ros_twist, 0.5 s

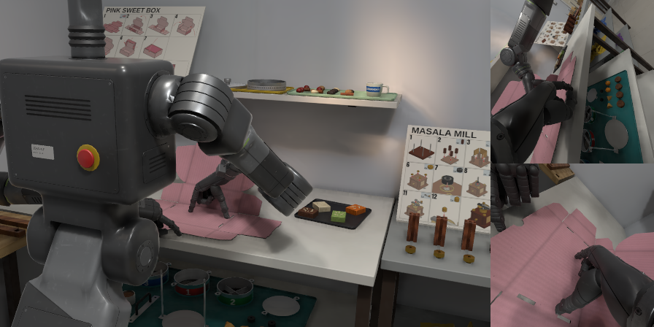R 469 -15 12, 5 -1 -100, 2 100 -1, 73, tips 14 -12 123, 15 107 123, 6 44 74, -10 40 66, -21 39 59. L 286 54 -4, 44 -3 -90, -48 84 -26, 0, tips 32 -78 94, 29 -110 121, 5 -40 64, -10 -37 59, -22 -38 54. Base. Camera -773 -611 536, 90 35 -26, 37 -93 2

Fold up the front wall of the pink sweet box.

right_twist: {linear: {x: 0.000, y: 0.000, z: 0.000}, angular: {x: 0.00, y: 0.00, z: 0.00}}
right_gripper: {position: 0.058}
right_thumb: {thumb_x: 0.003, thumb_y: -0.001, thumb_z: 0.000}
right_index: {index_x: 0.000, index_y: -0.003, index_z: 0.000}
right_middle: {middle_x: 0.000, middle_y: 0.000, middle_z: 0.000}
right_ring: {ring_x: 0.000, ring_y: 0.000, ring_z: 0.000}
right_little: {little_x: 0.000, little_y: 0.000, little_z: 0.000}
left_twist: {linear: {x: 0.008, y: -0.002, z: 0.023}, angular: {x: 0.00, y: -0.22, z: 0.00}}
left_gripper: {position: 0.000}
left_thumb: {thumb_x: 0.000, thumb_y: 0.000, thumb_z: 0.000}
left_index: {index_x: 0.000, index_y: 0.000, index_z: 0.000}
left_middle: {middle_x: 0.000, middle_y: 0.000, middle_z: 0.000}
left_ring: {ring_x: 0.000, ring_y: 0.000, ring_z: 0.000}
left_little: {little_x: 0.000, little_y: 0.000, little_z: 0.000}
cmd_vel: {linear: {x: 0.000, y: 0.000}, angular: {z: 0.000}}
